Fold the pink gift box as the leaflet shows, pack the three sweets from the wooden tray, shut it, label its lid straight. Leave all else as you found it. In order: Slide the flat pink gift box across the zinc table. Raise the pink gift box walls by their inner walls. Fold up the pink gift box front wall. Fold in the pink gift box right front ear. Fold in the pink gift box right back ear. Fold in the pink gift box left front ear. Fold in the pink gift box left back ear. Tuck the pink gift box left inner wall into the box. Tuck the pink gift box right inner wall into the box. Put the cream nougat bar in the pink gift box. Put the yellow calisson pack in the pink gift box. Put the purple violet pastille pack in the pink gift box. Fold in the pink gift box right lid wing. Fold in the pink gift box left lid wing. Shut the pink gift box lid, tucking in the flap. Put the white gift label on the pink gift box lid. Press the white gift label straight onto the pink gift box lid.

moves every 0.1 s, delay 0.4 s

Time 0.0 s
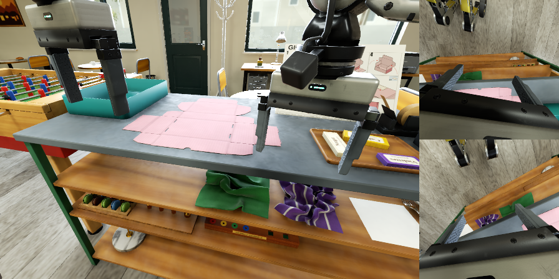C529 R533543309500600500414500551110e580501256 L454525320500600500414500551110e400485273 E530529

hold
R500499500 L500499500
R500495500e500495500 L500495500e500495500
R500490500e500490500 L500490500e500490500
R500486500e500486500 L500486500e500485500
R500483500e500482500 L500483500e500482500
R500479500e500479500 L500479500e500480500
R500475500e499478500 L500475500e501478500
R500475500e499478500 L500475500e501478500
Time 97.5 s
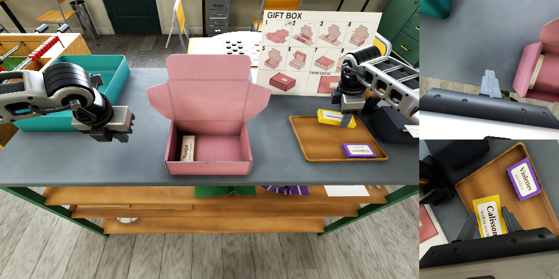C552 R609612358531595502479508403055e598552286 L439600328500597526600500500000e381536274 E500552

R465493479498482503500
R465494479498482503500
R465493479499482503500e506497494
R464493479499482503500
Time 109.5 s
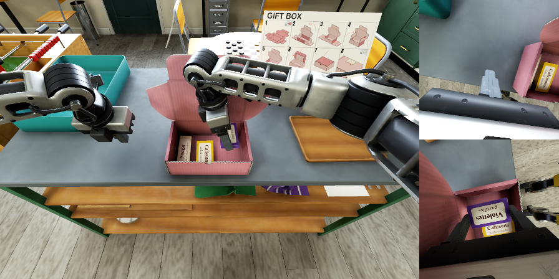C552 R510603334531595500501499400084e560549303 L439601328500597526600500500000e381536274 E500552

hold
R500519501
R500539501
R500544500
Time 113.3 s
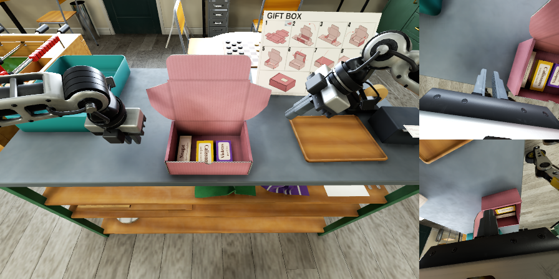C552 R551588339447584512487506401000e614550269 L447602328499597526600501500014e385538280 E500552

R493495528501501518500 L526503499
R488496523501501518500 L524503499
R479498515501501517500 L515502499
R474501508501501516500
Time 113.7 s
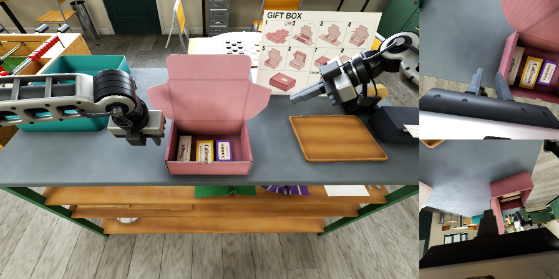C552 R555583352426566516483504402000e610553273 L459603327499597526600501500029e393539288 E500552

R483501503501501510500
R495501501
hold
R500500500
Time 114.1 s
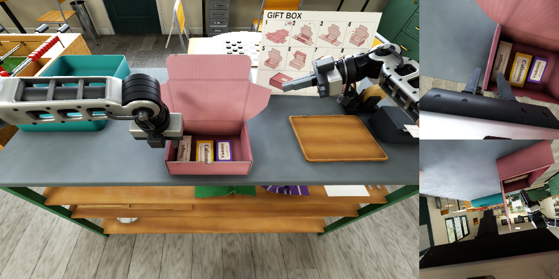C552 R549582362411543517482501402000e601559280 L468604327499597526600501500036e400541293 E500552

hold
hold
L500500499
hold
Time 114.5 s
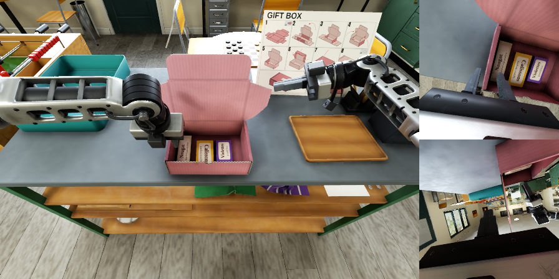C552 R545582363408534518481500402000e598562281 L468604327499597526600501500036e400541293 E500552

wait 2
R490500500500497500500 L499520500
R479500499500493500500 L498537500
R475500499500492500500 L498527500
R478500497500492500510 L500508500500500499464
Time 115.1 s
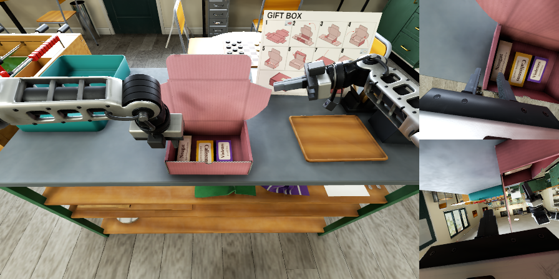C552 R545582363408534518481500402000e598562280 L468604327499597526600501500036e400541293 E500552

R487500487500491500500
R496500479500492500540
R496500479500495500535
R492500484500498500523
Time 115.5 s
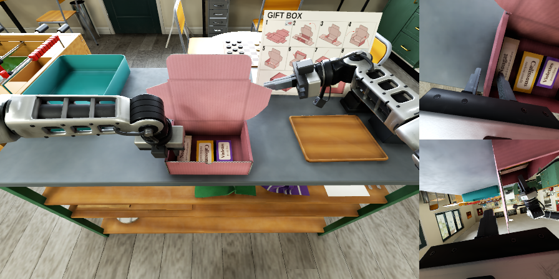C552 R537582362407534509490500400000e594561284 L468615326499597526600501500036e401546292 E500552

R485499489
R479500492
R471500495 L501500500500500501500
R465501498
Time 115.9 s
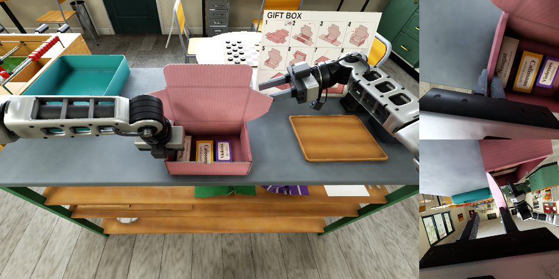C552 R533582354406535500500500400059e594562283 L468615326500597526600500500009e400546292 E500552

R464500501
R467499503500500501460
R480500504500501500460
R493501503500501500460
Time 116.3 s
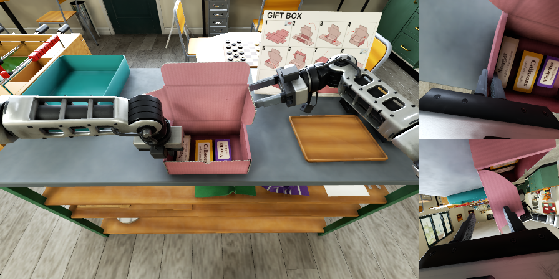C552 R524582352406535500500500400063e595564282 L467615326500597526600500501009e400546292 E500552

R498500501500500500490
R499500501500500500491
R499500500500500500487
hold
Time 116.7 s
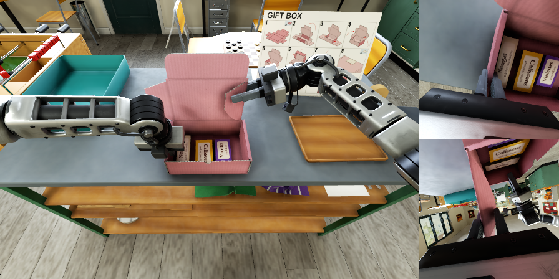C552 R513582353406534500500500400023e590566285 L468615326499597526600501501009e401546292 E500552

hold
hold
hold
L500500500500500500523
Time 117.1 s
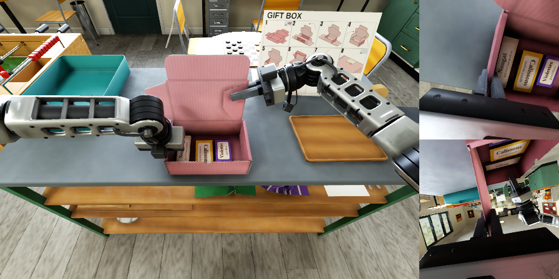C552 R513582353406534499501500400008e589565285 L468615326499597526600501500009e401546292 E500552

hold
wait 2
L498488502500500499500
L494468504499500497500e489481497
R500500500500501500500 L487461508497501493487
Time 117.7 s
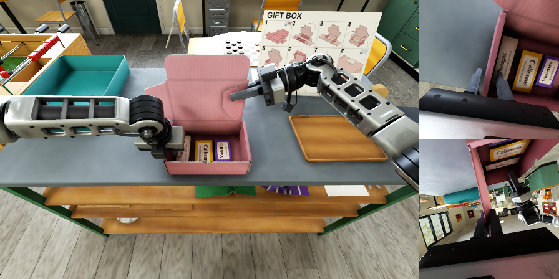C552 R512582353406534499501500400008e589565285 L468615326499597526600501500032e401546292 E500552

L478470513495502488500
L474479517494502484490
L473483519494502483500
L475485520494502483492
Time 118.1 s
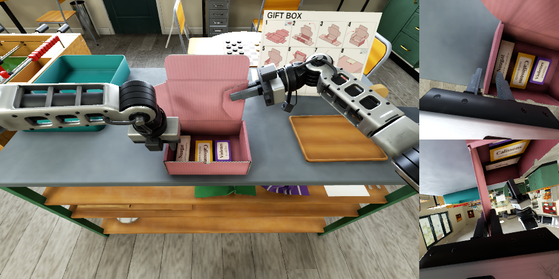C552 R512582353406534499501500400008e589566285 L466605328503597525600497500030e398543291 E500552

L478486522494502483500
L484487526495502483500
L491487530495502483500
L497488532494503483500
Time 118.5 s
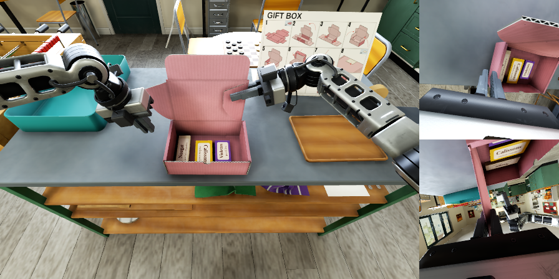C552 R513582353406534500500500400008e589566285 L455596335526595516596474498000e386538281 E500552

L500490533494503483500
L511492528496502484500
L529495518498501487500
L531498501499500492500
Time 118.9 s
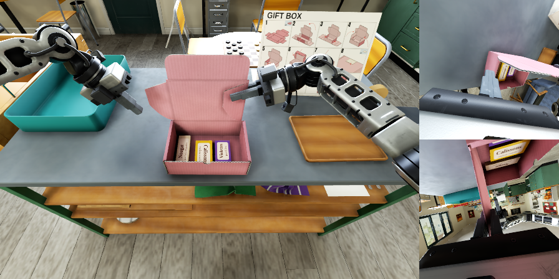C552 R513582353406534500500500400008e589566285 L449590348551586506586449499000e385539280 E500552

L516499482
L507500470500499499500
L512501468
L522501473
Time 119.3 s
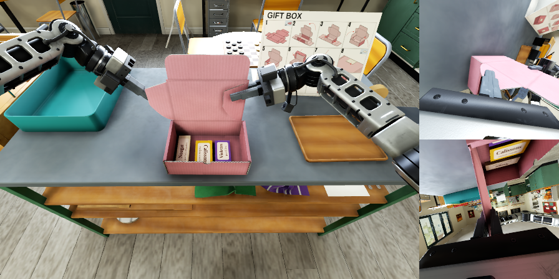C552 R513582353406534500500500400008e589566285 L457587357569572500572431500000e395543289 E500552

L529501480
R501501500504504500500 L524503484
R501501493512503500500 L513506485
R500502488518503500500 L505509485e495501494
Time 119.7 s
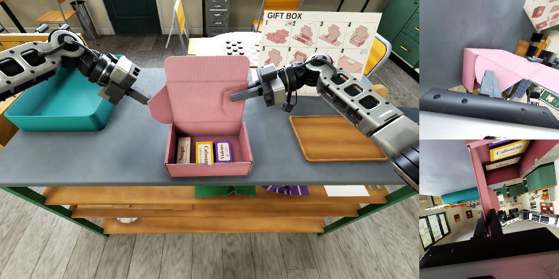C552 R512582352406534497503500400008e589565286 L462587346570571501571430500000e390545283 E500552

R500504486519503500500 L501511487e495500494
R499505485519502500500 L501511488
R499506485519501500500 L501512489
R499508486519501500500 L501514490
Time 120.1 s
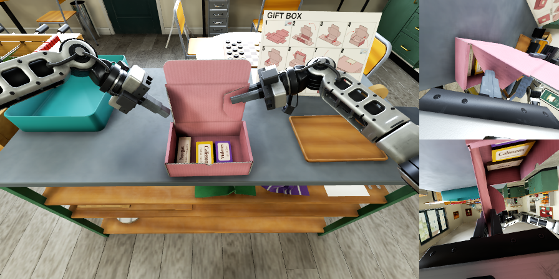C552 R513582349406534502502512401008e591567283 L470588339570571501571430500000e389545282 E500552

R499509486519501500500 L500514491
R499510486519500501500 L492508492
R499511487519500501500 L476497492
R499513487519500500500 L472482488502500503500
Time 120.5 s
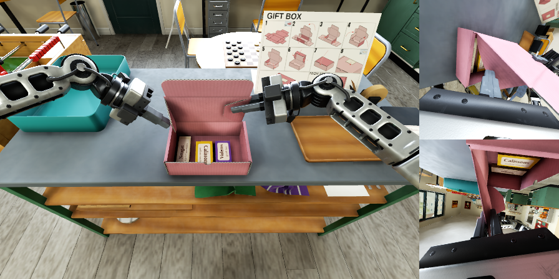C552 R513584343406532513501539408008e598571273 L470593334570571500571430500000e386546279 E500552

R500514487519500500500 L481469481504498509500
R500514488519500501500 L492462477506497514500
R500515489518500501500 L499463477508497515500
R500512492514500501500 L511471480508497515500
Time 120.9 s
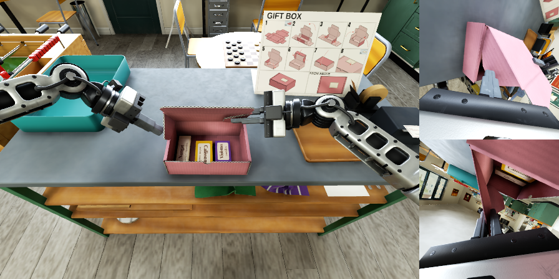C552 R513588336406527521501564423008e601575264 L463594330570572501572430500000e383546274 E500552

L527482485507497515500
R500502499501500500500 L540490490507497515500
L546494492507497514500e541489552
L547496493507497513500e551485553
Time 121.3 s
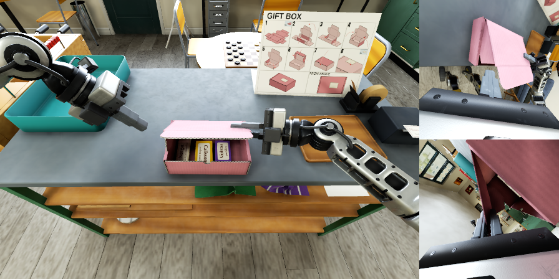C552 R512594332406520528501583444008e600581255 L461578320554584512584446497000e376536267 E500552

Re501502500 L547499495507497514500e560486550
Re497503497 L547503498507497514500
L547506500508497513500
L547509501508497513500
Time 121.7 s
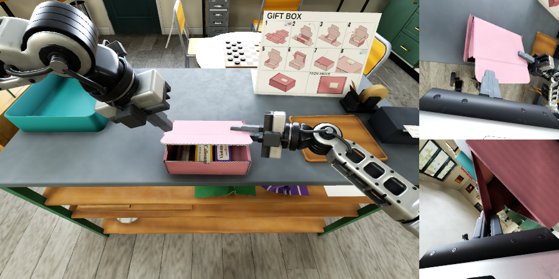C552 R512594331406519529501585447008e600582253 L479574315533591524594467496000e388532284 E500552

L547510502508497514500
L537507501506498510500
L517503500503499504500
hold
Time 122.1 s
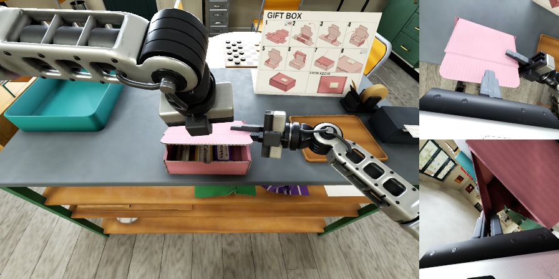C552 R512594331406519529501585447008e599583252 L499575315512593536599488498000e417526303 E500552

L500500500
hold
L500505496
L499515491499502499500
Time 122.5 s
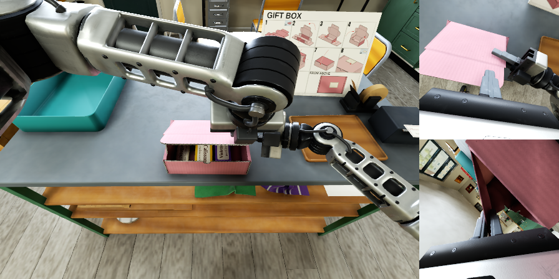C552 R512594331406519529501585447008e599583252 L511578315499590543600501501000e442524307 E500552

L499523490
L500528493
L501530499
L500530507
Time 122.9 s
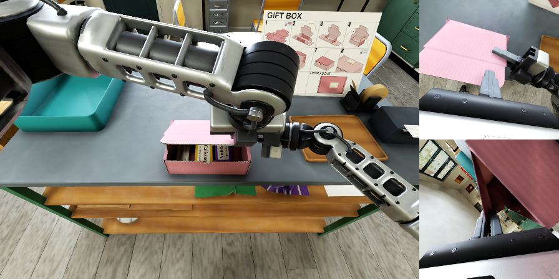C552 R512594331406519529501585447008e599583252 L512580314500591542600500500000e442524307 E500552

L500527515
R500498500 L500522521
R499500498502500502500 L500519518
R499507494509500501500 L499517507
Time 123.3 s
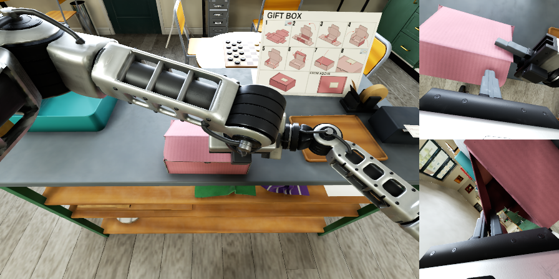C552 R513595331406520529502585448008e599583252 L511591312501591542600500499000e442530307 E500552

R499513491515499501500 L499515498
R499514491516499501500 L500515496
R499512494512499501500 L498505496499497500500
R499507496 L494488495495490500500e499492501
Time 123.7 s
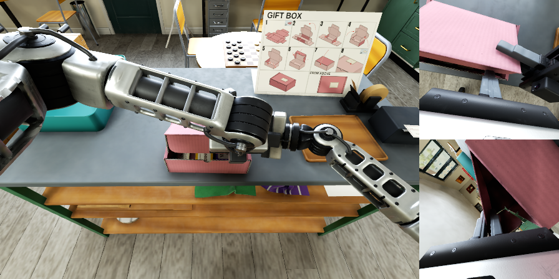C552 R513595331406518531501587451008e599583252 L512600318501591541600500499000e441535307 E500552

L490476497493486500510e496488501
L485472503493485500509e490487501
R500502498 L483477509493484501513e490489501
L483484514493484502500e492495500
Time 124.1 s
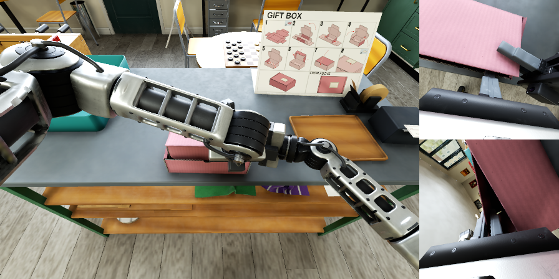C552 R513600329406512533501595469008e594589246 L511603315499592539600500502000e442538306 E500552

L484493519493484502533e495497500
L484502525493485502500e498500500
L485506528494485503524e501504500
L485508528495484504500
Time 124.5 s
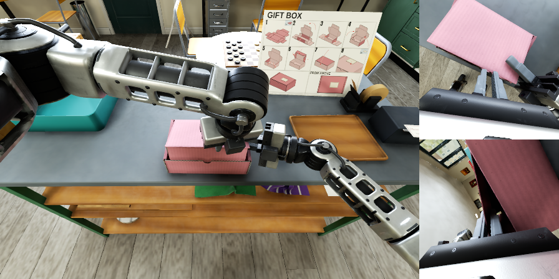C552 R513600329406511533501595469008e594589245 L505593317491596528597502525023e439533307 E500552

L485509528495484504519
L485508528495485504500
L487510528496485505500
L489513528496485505500
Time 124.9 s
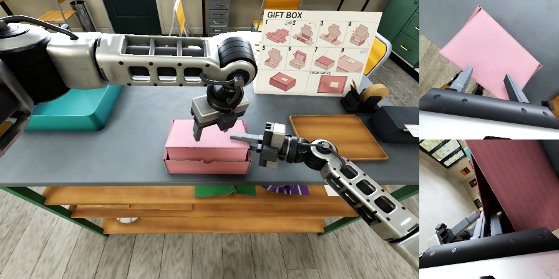C552 R513599329406511533501595469008e594588245 L498593328482597514588510547070e437533307 E500552

L492511521497489504500
L496506509500495502500
L499501502501499501500
hold
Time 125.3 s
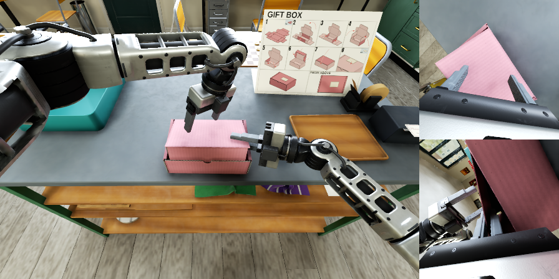C552 R513599329406511533501595469008e594589245 L491597341473596501573520566089e442535307 E500552

hold
L500504500499500500500
L500508500498501500500
L501510500497501500500
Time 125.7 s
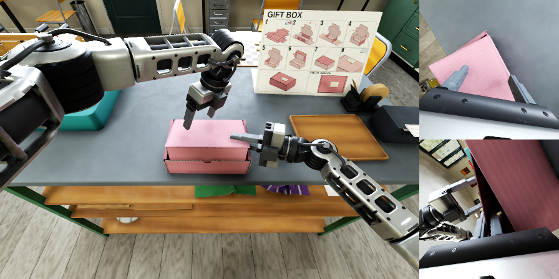C552 R513599329406511533501595469008e594589245 L490600345470595497567523571089e447537306 E500552

R500501500500500500524 L500509501497500500500
L500506501
hold
hold
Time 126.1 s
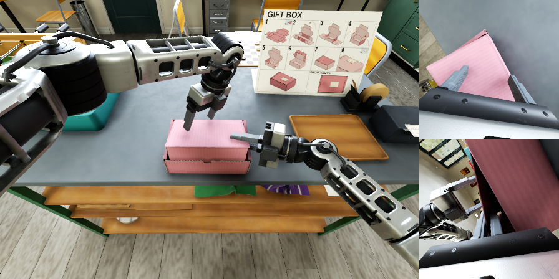C552 R513599329406511533501595469008e594589245 L490602345470595496568525570089e448538306 E500552

R502500500
R514499496
R528498491
R534497489
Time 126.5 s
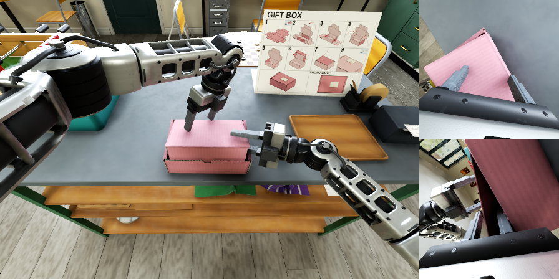C552 R513600329406512533501595469032e594589246 L490603345470595494567525569088e449539306 E500552

R534496489
R533496490
R531497490 L500505499500500501500
R519498494 L500506498506500501500
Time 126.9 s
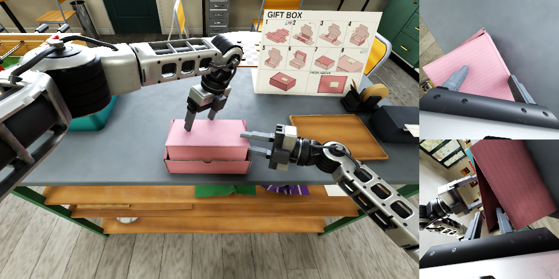C552 R521599326406511533501595469032e598587242 L490603345470595494568525569088e449539306 E500552

L499508497513500500500
L499510496516500500500
L499509496516500500500
L499509496516500500500
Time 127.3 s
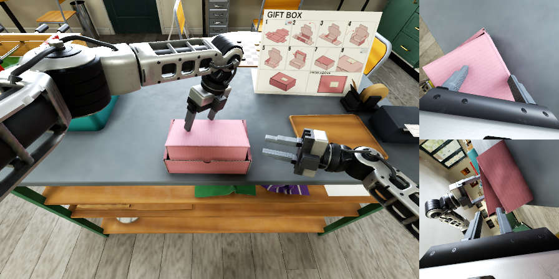C552 R534597321406512533501595469032e605582235 L490603345470595496567524570089e449539306 E500552

L500509496515500500500
L500507496508500500500
hold
hold
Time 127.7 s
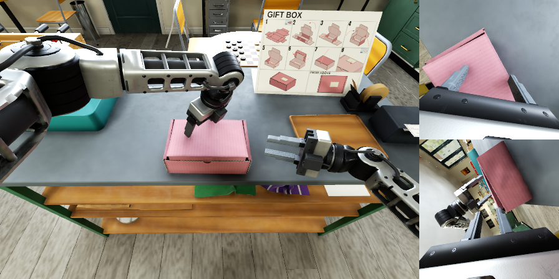C552 R535597321406511533501595469032e605581234 L490605344470593520567505574089e442538306 E500552

R522502499498505496500 L500499497
R544503498496510491500 L500493497499501499500
R551503497496512490500 L500489499497506496500
R550502497497512491500e516473477 L499490500494511492500
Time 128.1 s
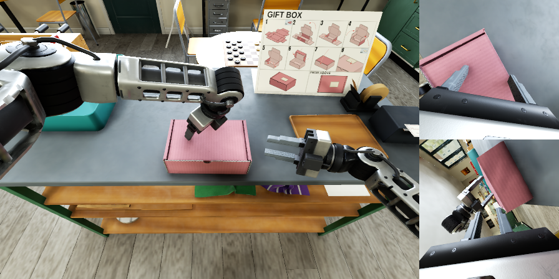C552 R535597321406511533501595469032e605581234 L490606344470590531568497574089e440538306 E500552

R550502498498513491500e511475477 L499491501493514490500
R551503498498514491500e509477477 L499492500493515491489
R551504498498514492500 L499493498494515491500
R550504498499514493496 L499494497495514490481
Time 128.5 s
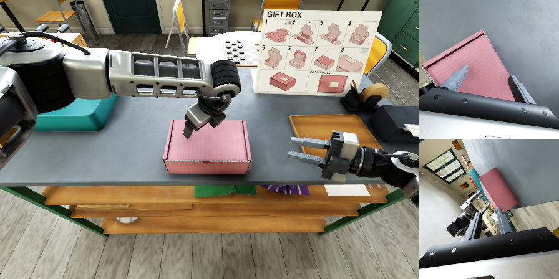C552 R553598320414524545507593464032e613572227 L490603343476593529572497569089e437537306 E500552

R550503498500514493500 L497495496495514490500
R551504498501515493500 L497495495496515490485
R551504498502515494500 L497496495497515490500
R551503498503515495500 L496496495497515489483
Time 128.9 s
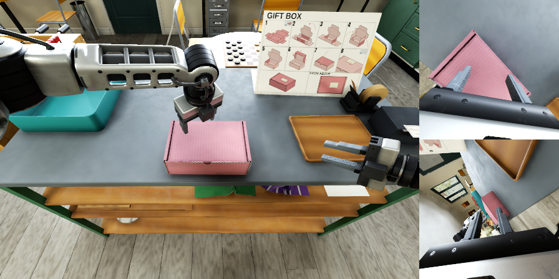C552 R575600319429536561511591459031e617563216 L489600343496597523585492552066e426536305 E500552

R551503498503515496500 L496496494498515489500
R551504498504515496500 L496496494499514489483
R551504499505515497500 L496497494499514489500
R550504500506515497500 L495497494500514489484
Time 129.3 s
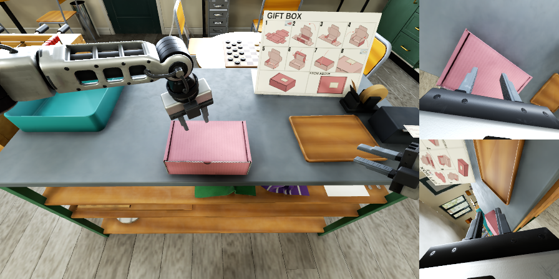C552 R598601318448541575510590458028e616560208 L488598340515598516593480532036e416537302 E500552

R550503502507515497500 L495496494501514488500
R550504503507515498500 L496496494501513489500
R550505505508514499500 L498498497501508493500
R550505506509513499500
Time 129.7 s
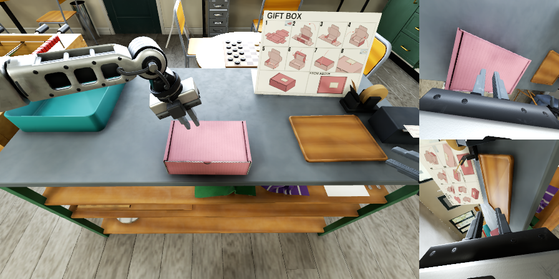C552 R621603317469537587506593463028e612564204 L486596338534593509593465511002e406540297 E500552

R550505507510513499500 L500501500
R548505510511513499500
R539506519512513499500
R528507526511512499500
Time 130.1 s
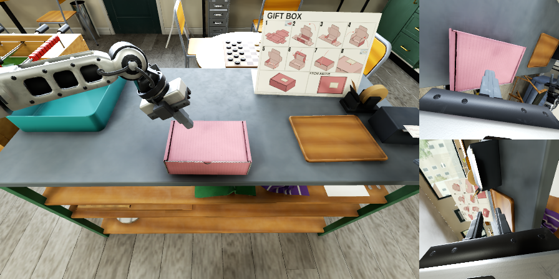C552 R643605318490527596502596473028e608572207 L485595336548588504588453497000e400543292 E500552

R514505519507507500500
R503501507
R500500501
hold
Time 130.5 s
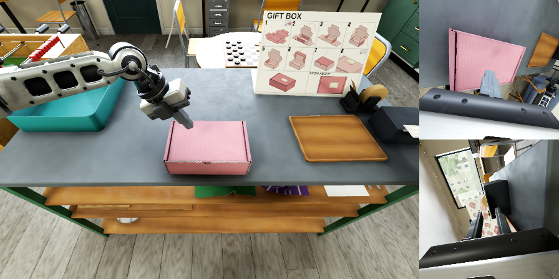C552 R663607324509510599499600490028e604582223 L484595336547588504588453497000e400543292 E500552

hold
hold
hold
R501500510
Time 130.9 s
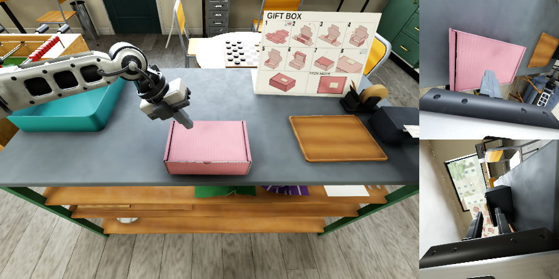C552 R665608328513506599499600495028e603584232 L484595336547588504588453497000e400543292 E500552

R503500521
R503499525
R503499522
R502500513
hold
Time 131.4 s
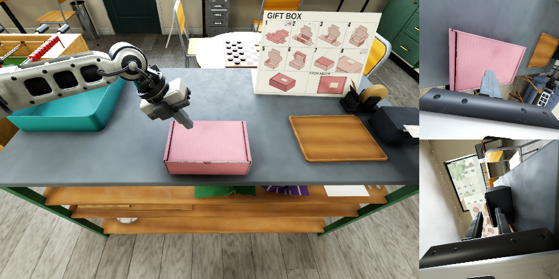C552 R665608330513506599499600494028e603583233 L484595336547588504588453497000e400543292 E500552

hold
hold
R500500500500500500472
hold
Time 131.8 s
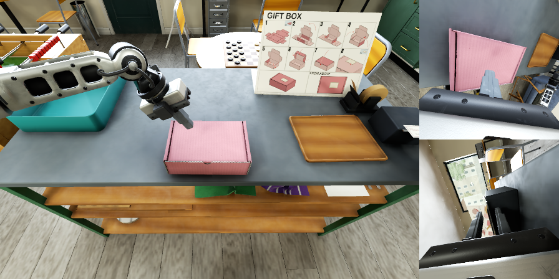C552 R666608338513505599499600495028e605581243 L484595336547588504588453497000e400543292 E500552

hold
hold
hold
Re496504502
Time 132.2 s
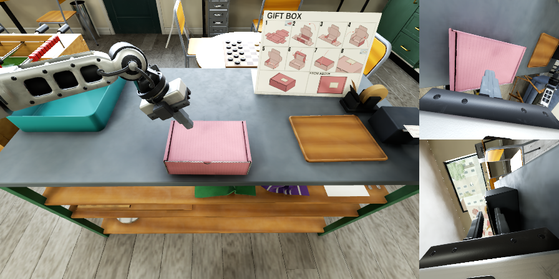C552 R666608338513506599499600494011e605581243 L484595336547588504588453497000e400543292 E500552

hold
Re495504504
R499501500
R499500500499500499500
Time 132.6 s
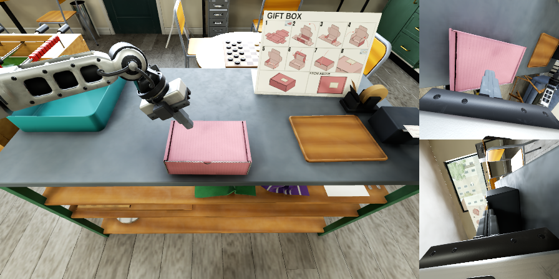C552 R666607339513505599499600495000e605581243 L485595336547588504588453497000e400543292 E500552

R499499500499500493500
R498497500499500486500
R498496500499500483500
R497494500500500482500
